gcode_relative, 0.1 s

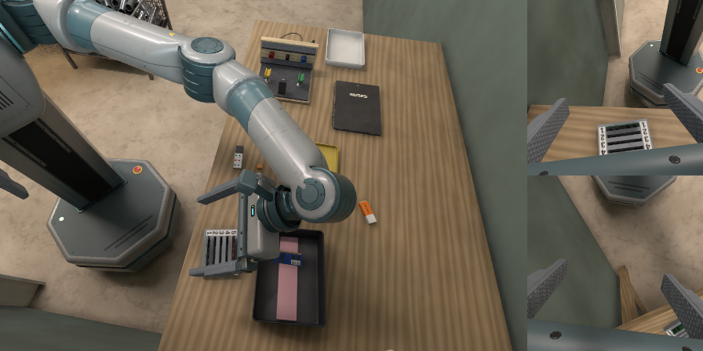R 440 -44 1091, 0 0 -100, 0 100 0, 128. L 675 212 1008, -49 -56 -67, -75 66 0, 128. Camera 849 188 1512, -33 34 -88, 68 73 3

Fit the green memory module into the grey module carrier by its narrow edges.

M2
